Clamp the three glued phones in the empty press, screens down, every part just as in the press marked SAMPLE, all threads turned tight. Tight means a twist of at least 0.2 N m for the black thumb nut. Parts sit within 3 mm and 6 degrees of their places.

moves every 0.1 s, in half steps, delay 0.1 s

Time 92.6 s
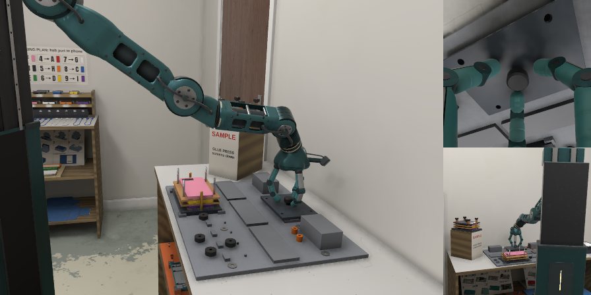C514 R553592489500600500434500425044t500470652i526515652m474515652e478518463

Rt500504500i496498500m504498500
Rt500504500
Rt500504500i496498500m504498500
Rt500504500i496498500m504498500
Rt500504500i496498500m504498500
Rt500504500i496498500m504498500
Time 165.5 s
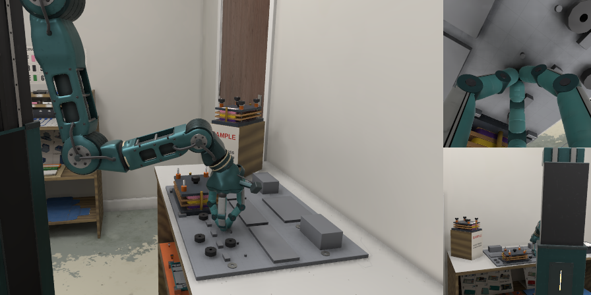C514 R505597456500600500406501467004t500492652i510506653m490506653e424551449

R465456533500472500500
R456460542500466500500
R453460544500464500500
R453460544501464502500
R454460543501464502500
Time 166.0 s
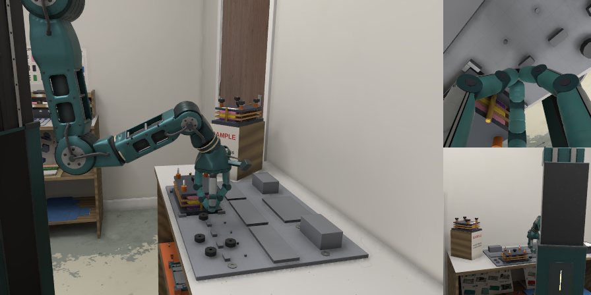C514 R496586464501600500417501445004t500492652i510506653m490506653e419552450

R456460544501464502500
R454460543501464502500
R454460543501464502500
R453460544500462500500
R459472539500468500500
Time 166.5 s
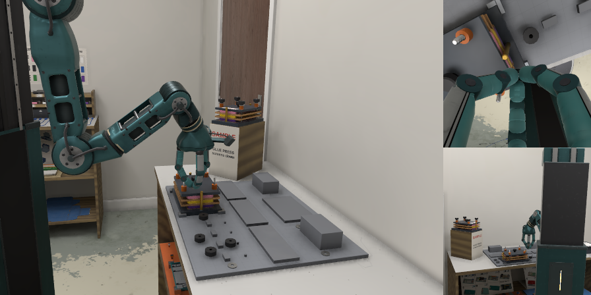C514 R484576476501600501439501421004t500493652i510506653m490506653e417552450

R470492529500476503500
R481504518500484503500
hold
hold
hold
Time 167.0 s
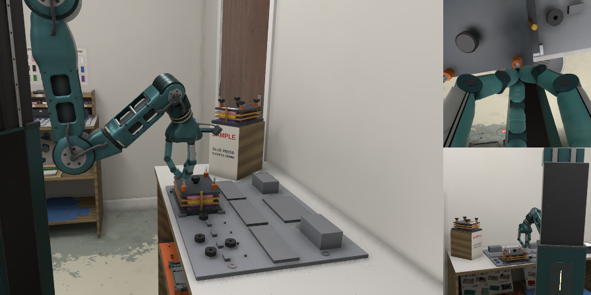C514 R477573483501600500456500410004t500493652i510506653m490506653e417552451

R501500502
R502502503
R502506503
R501510502
R500512500
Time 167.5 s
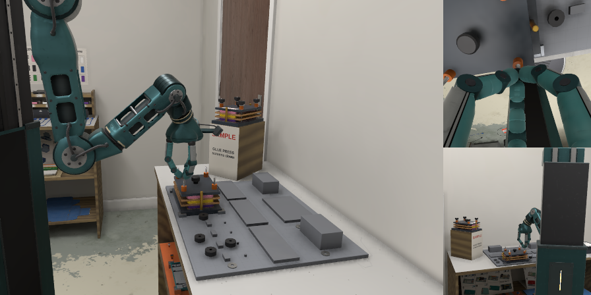C514 R478573483501600500456500410004t500493652i510506653m490506653e417552451

R500510500
hold
hold
R502506499
R502506496
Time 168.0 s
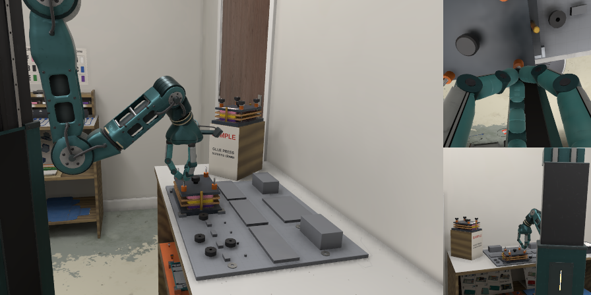C514 R478574483501600500456501410004t500492652i510506653m490506653e416552451

hold
R502506499
R502502503
hold
R501498504
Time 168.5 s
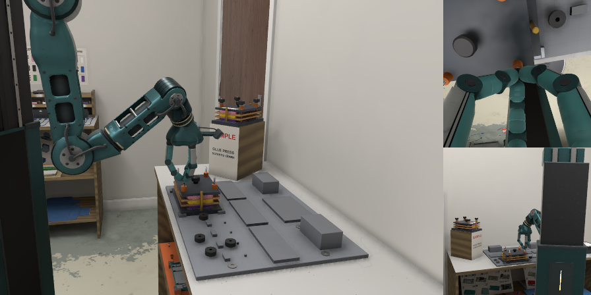C514 R478575483500600500456500410004t500493652i510506653m490506653e416552451

hold
R500500503
R498500501
hold
R499498498
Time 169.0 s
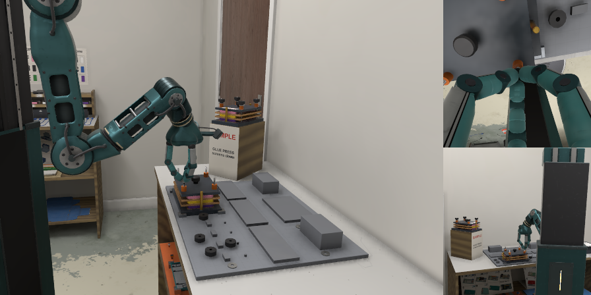C514 R478575483501600500456500410004t500493652i510506653m490506653e416552450

R502498499
R503500498
R503502500
R501502502
hold
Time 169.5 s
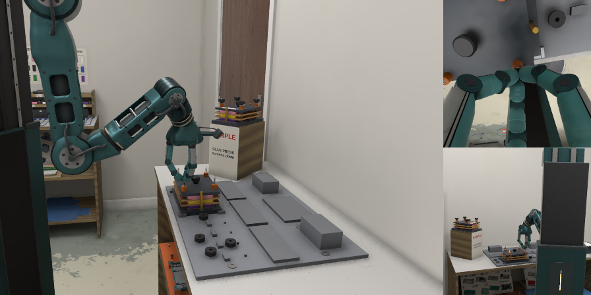C514 R478575483500600500456500410004t500493652i510506653m490506653e416552450

hold
R501514502t500511495i483490490m517490490
R501528502t500511494i482490489m518490489
R501522502
hold
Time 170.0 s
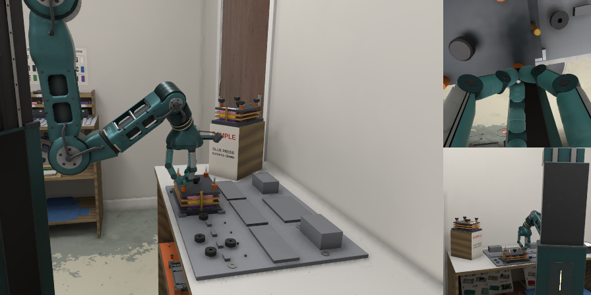C514 R478578483501600500456500410004t500493652i510506653m490506653e414552450

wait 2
Rt500506496i488493492m513493492
Rt500497499i498499497m503498497
Rt500490501i505503499m496502499
Rt500489502i506503500m495503500
R500502500t500492501i506504501m494503500
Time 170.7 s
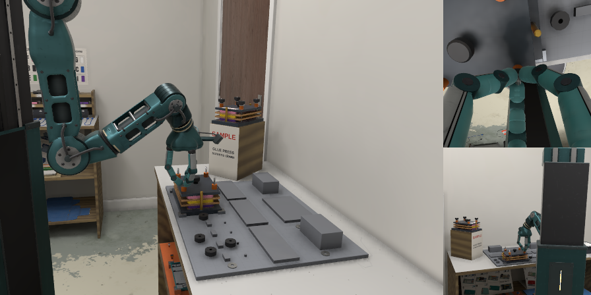C514 R478579483501600500456500410007t500489651i510506652m489506652e414552450

Ri503502500m497502500
Ri501500500
R499496498
R503480490t500501500
R511464477500502500500
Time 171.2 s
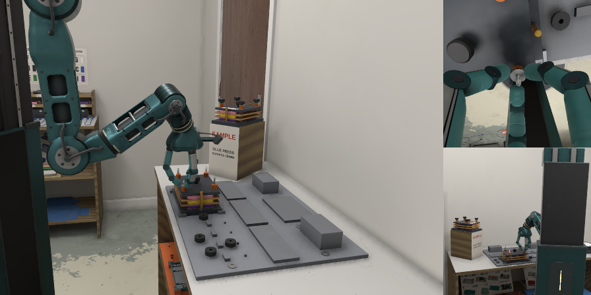C514 R478579483501600500456500410020t500482652i516509652m484509652e414552450

R527474448500504500500
R539496420501506502500
R543512402501506502500
R545516398500506500500
R548516399497506500500
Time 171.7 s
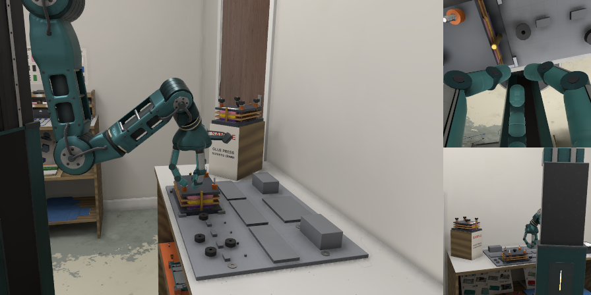C514 R485575468500600501452501412019t500483652i516509652m484509652e420552449

R548516399497506500500
R546518400498508501500
R546518400500508500500
R546516400497506500500
R546516400497506500500
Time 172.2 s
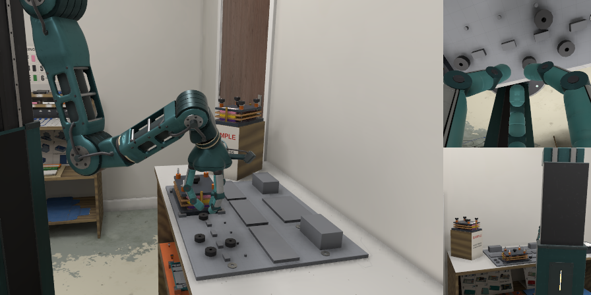C514 R497580441500600502447501415019t500483652i516509652m484509652e430550443

R546516403498506501500
R542516408500506500500
R533516429499504498500
R520516453499504498500
R511510477
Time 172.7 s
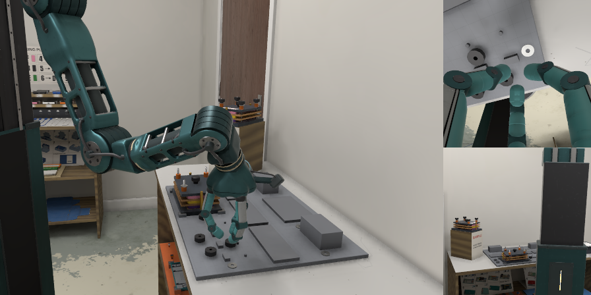C514 R508584417500600502443501418019t500483652i516509652m484509652e442544432

hold
hold
hold
R500518503497500500500
R500536503
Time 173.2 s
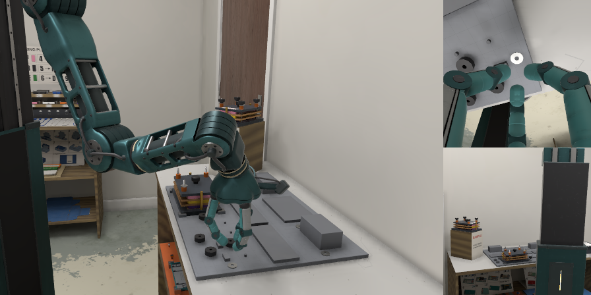C514 R509585414500600501442501419019t500483652i516509652m484509652e443544431

R500546503
R501544502499498498500
R500536500
R500526500
R500514500
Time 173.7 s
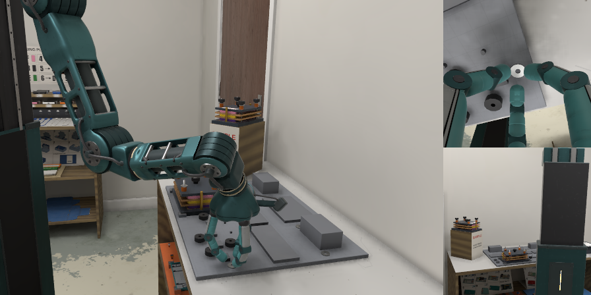C514 R509596414500600500443500418019t500483652i516509652m484509652e442545432

hold
hold
Rt500504500i496498500m503498500
hold
Rt500504500m504498500
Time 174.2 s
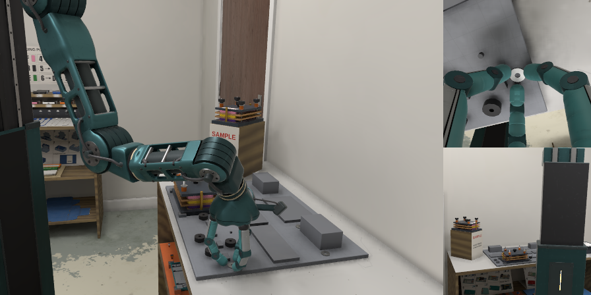C514 R509597414501600499443500418017t500484652i515509653m485508652e442545432

R498504501t500504500i495497500m504498500
Rt500504500m504498500
Rt500504500i495497499m504498500
Rt500504500i494497499m504498500
Rt500504500i494496499m504498500
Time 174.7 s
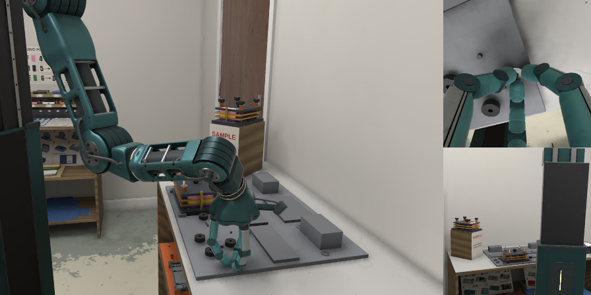C514 R510597414501600499443500418006t500491652i512507653m491505652e442545432

Rt500501500m501500500
Rt500502499i497498498m503499498
Rt500505497i493496495m507496496
Rt500508496i489493493m511494494
R498492504t500509495i487493493m512493493
R496468505
